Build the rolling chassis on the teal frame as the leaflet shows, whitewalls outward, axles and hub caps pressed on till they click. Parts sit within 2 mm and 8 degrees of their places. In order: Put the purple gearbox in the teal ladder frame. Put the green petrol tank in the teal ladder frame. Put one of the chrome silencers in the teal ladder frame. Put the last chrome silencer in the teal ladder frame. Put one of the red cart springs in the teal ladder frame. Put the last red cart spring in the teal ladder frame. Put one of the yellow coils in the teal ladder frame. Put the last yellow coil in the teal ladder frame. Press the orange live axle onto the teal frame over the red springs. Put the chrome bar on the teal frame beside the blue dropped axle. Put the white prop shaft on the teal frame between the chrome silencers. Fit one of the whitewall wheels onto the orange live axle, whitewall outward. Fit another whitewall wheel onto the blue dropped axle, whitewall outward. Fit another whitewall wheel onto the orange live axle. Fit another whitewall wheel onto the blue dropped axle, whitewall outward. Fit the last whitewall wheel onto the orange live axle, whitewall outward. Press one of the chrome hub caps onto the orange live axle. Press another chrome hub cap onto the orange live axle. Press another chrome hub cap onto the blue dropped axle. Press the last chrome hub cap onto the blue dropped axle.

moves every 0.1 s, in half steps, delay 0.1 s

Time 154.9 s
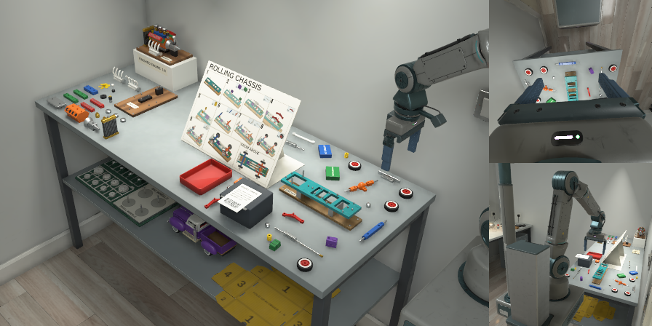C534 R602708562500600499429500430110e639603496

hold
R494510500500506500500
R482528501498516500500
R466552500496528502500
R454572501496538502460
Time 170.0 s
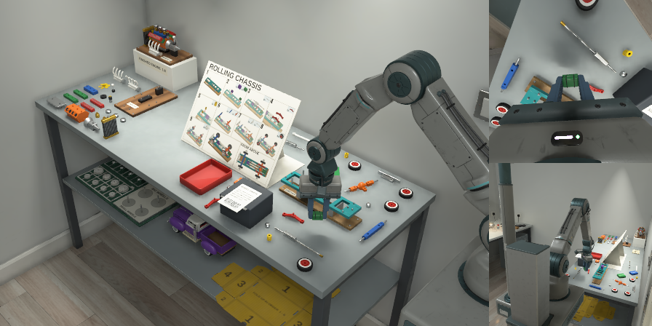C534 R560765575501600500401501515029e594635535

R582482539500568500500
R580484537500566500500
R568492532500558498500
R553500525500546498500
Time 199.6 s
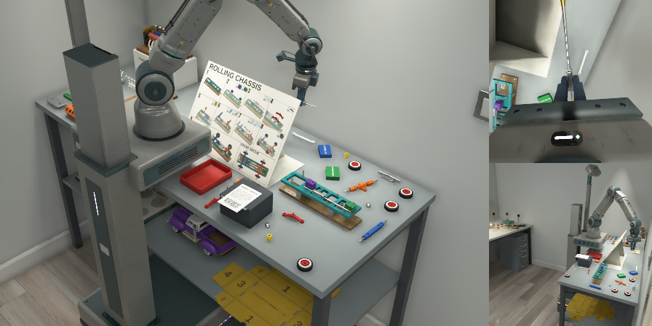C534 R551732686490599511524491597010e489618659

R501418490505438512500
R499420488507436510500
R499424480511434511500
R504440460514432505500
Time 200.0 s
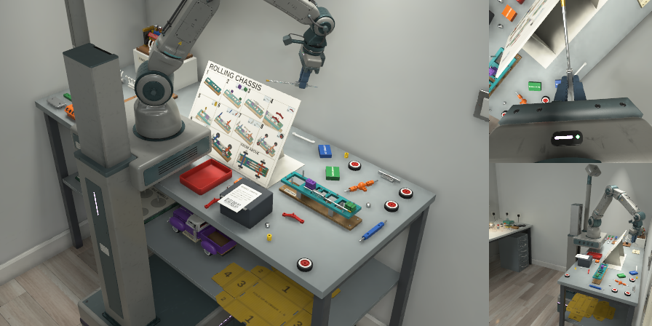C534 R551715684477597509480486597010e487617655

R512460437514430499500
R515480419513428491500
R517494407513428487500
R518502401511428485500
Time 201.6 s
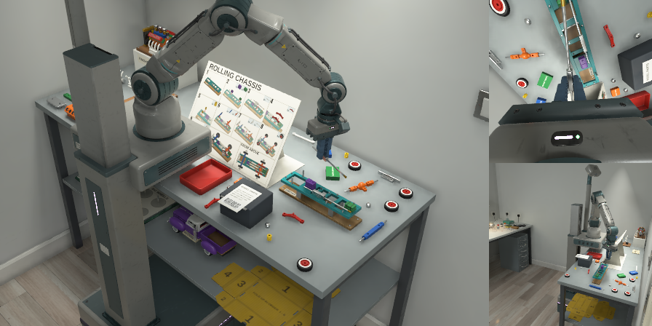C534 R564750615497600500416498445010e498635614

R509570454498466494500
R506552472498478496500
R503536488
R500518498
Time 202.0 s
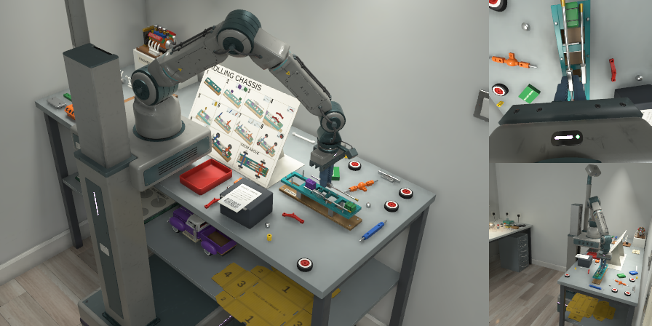C534 R565764607501600500430500429010e501643608

hold
hold
R500500500
R500500500
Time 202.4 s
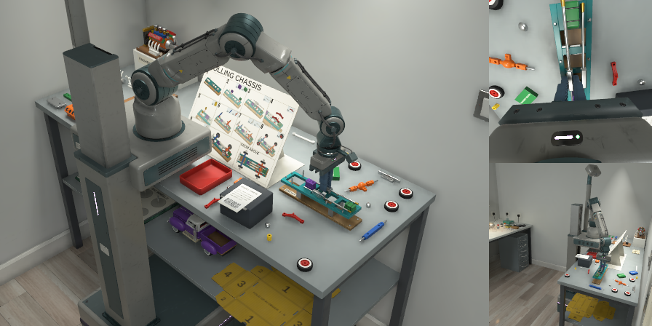C534 R565766606501600500429500429010e502643608

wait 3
R500498506500498500500
R501498510
R501498510
hold
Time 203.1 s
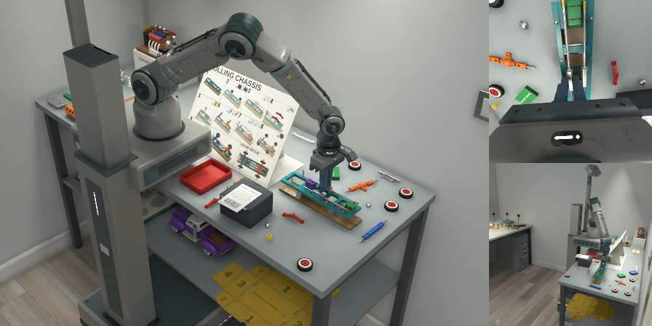C534 R565765608501600500430500429010e502643609

hold
hold
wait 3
R500504500
R500508500
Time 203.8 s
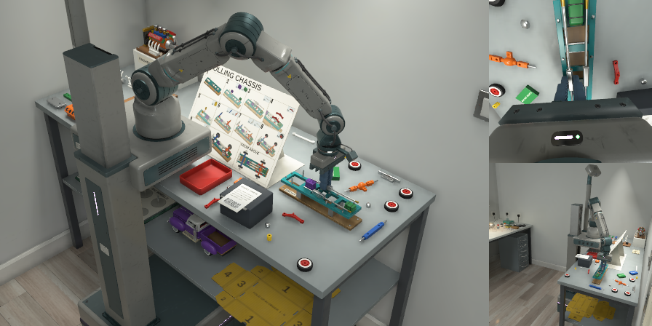C534 R565766608501600500430500429010e502643609

R500512500
R500512500
R500510500
R500510498
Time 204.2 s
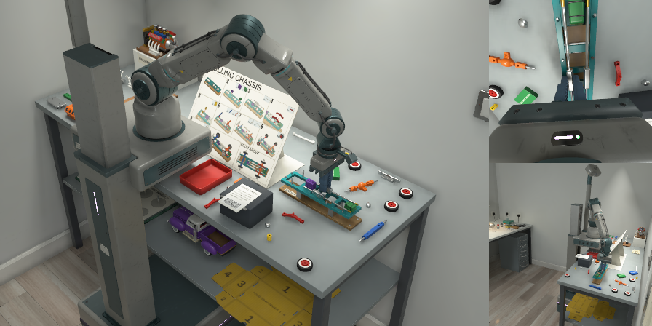C534 R565768608501600500430500429010e503645608

hold
hold
hold
hold
hold
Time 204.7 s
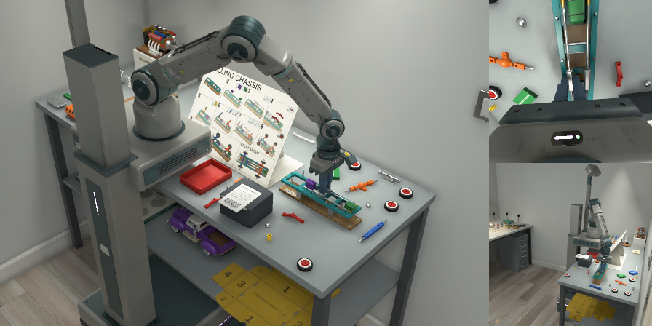C534 R565769608501600500430500428010e503645608

R502500498500500500513
hold
R500500500
hold
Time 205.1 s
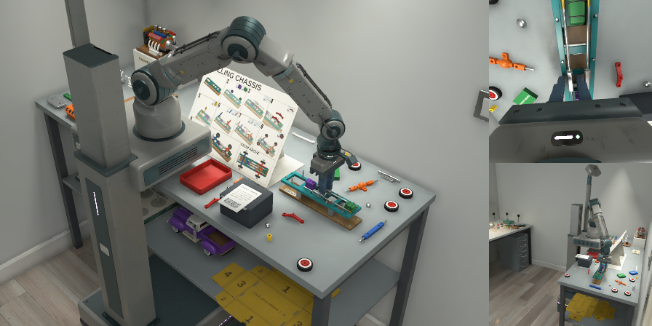C534 R566769608500600500430500429023e503645608

hold
hold
R500484500
R498466500
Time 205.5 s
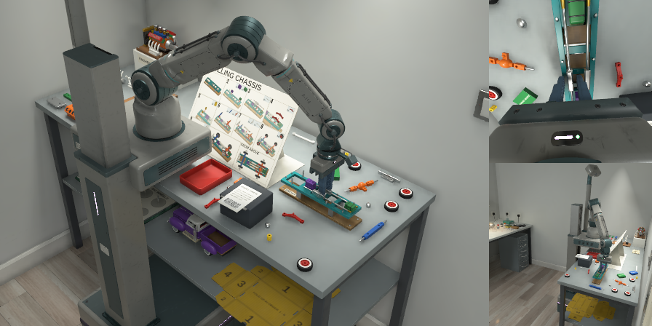C534 R566768608500600500430500429023e503645608

R484450491500496500500
R469446480500492500515
R446456463500486500500
R427478450500482500500
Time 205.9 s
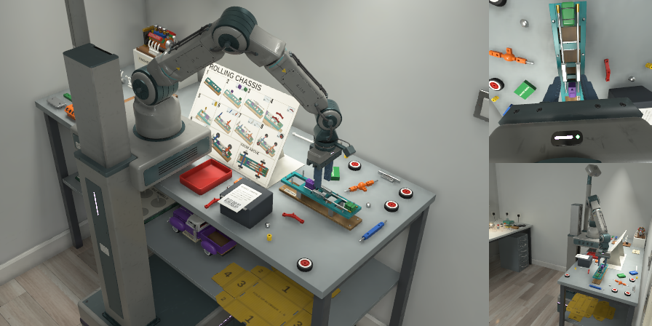C534 R560758604501600500434500425038e495637607

R423510445500482502500
R429536450500482502500
R444548461500486502500
R458546472500490500500
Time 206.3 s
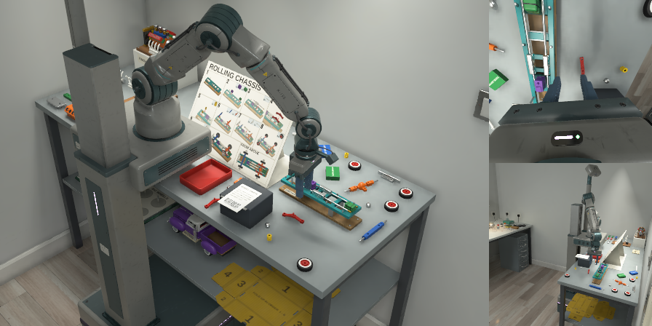C534 R545763593500600500444500417038e487636600

R471534480500494500500
R481522487500496500500
R490512493
hold
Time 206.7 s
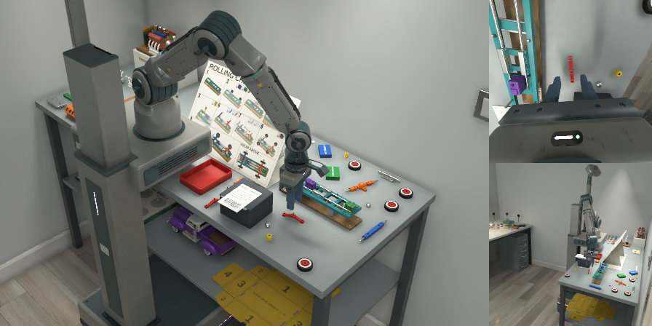C534 R540768590500600500447500415038e487638597

hold
hold
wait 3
R500516500
R500532498
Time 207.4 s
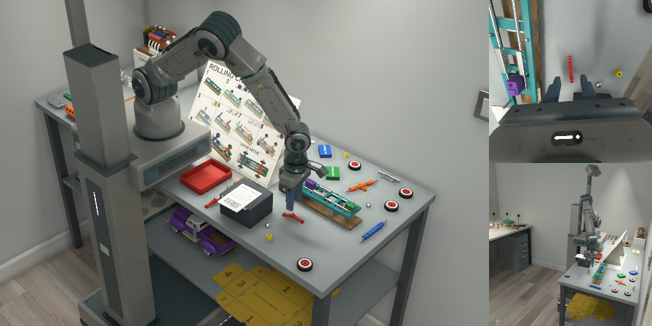C534 R541769590500600500447500415038e488639596

R500542498
R500542498
R500534500
R500526502
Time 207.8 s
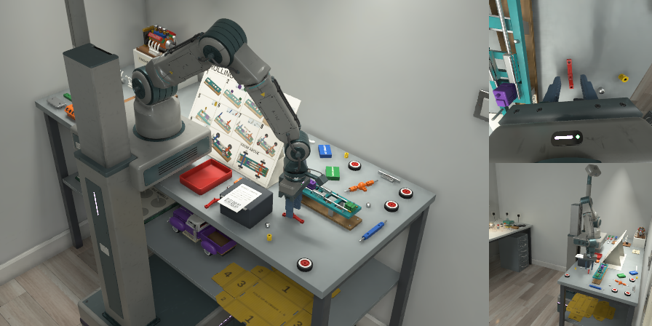C534 R540777590500600500447500415038e492644595

hold
R498504500
hold
R500500500500500502469
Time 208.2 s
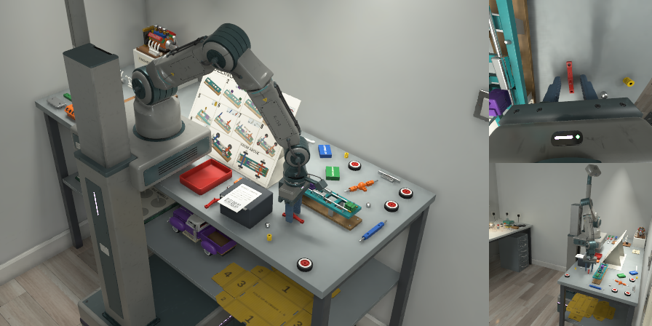C534 R540780590500600500447500415038e493645595

R500500500
hold
hold
hold
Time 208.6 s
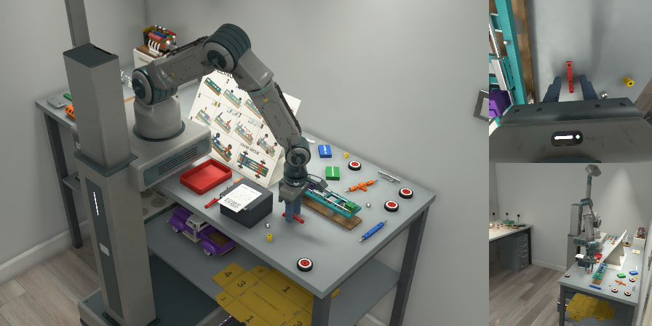C534 R540780590499600500447500415014e493645595

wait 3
R500500500500500500497
hold
hold
R500480500
R506460500500502500500
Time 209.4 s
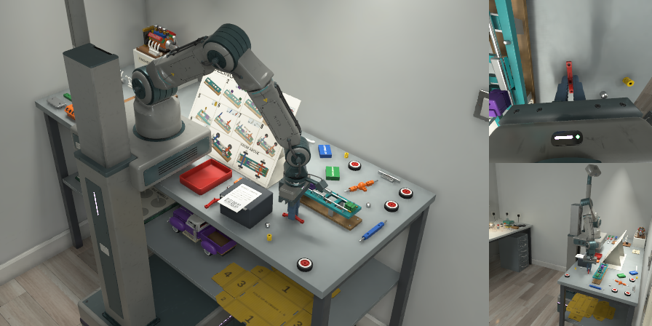C534 R540778590499600500447500415009e492645595

R532448498500506500500
R564448496500512500500
R592452495500518500500
R602456496500522500500
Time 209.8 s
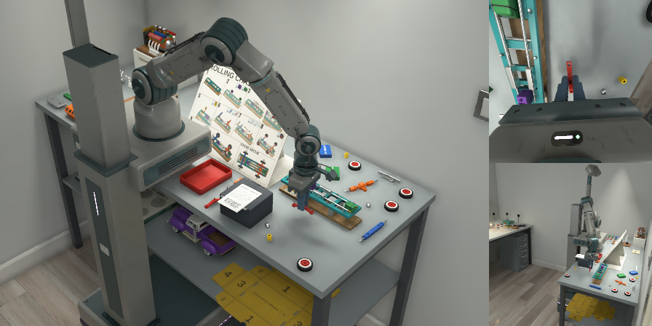C534 R552768589500600500440500420009e493643597

R596462496500520500500
R580472495500516498500
R552494495500510498500
R528512498500506500500
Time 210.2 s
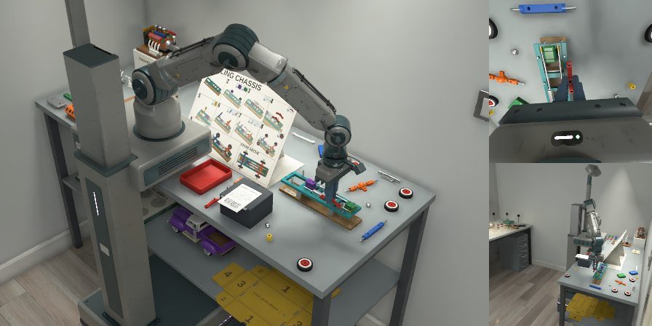C534 R569762589500600500431500428009e500648600

R510514499
hold
R500500500
hold
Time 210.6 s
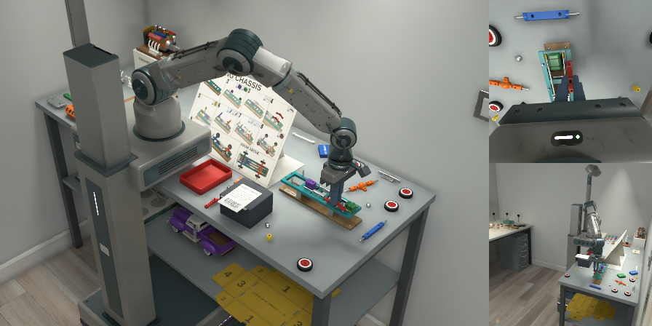C534 R570764588499600500430499428009e501651600

hold
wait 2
R498504500
R498508500
R498510502
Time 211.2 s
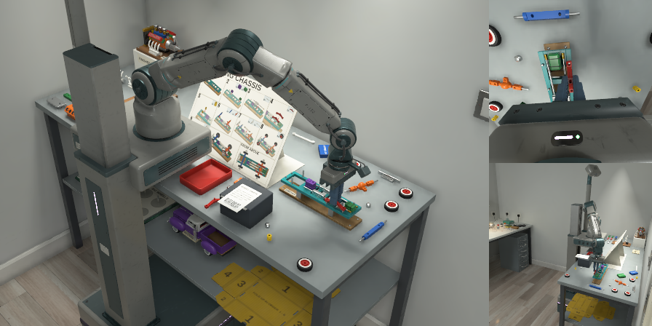C534 R570765588499600500430500428009e501651599

R500510502
R500510500
R500510500
hold
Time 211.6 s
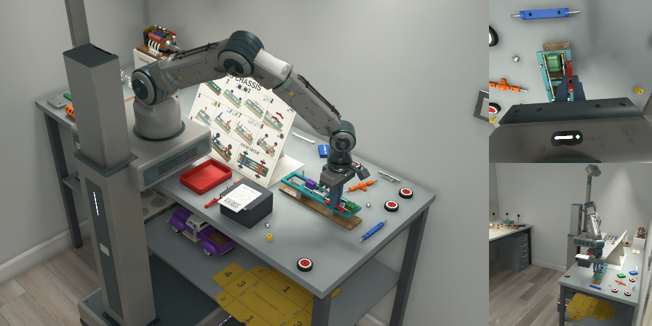C534 R570767589500600500430500428009e502652599

hold
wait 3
R500506500500500500513
hold
hold
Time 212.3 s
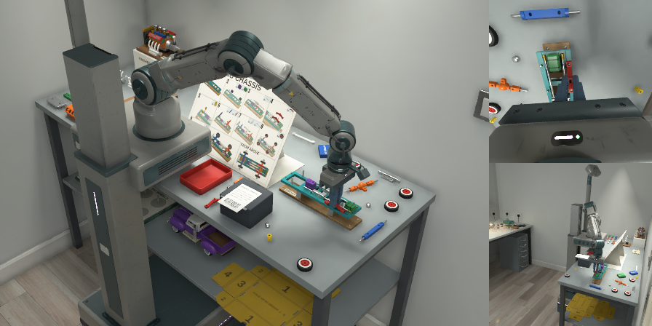C534 R570767589499600500430500428022e502652599

hold
hold
hold
R498480500
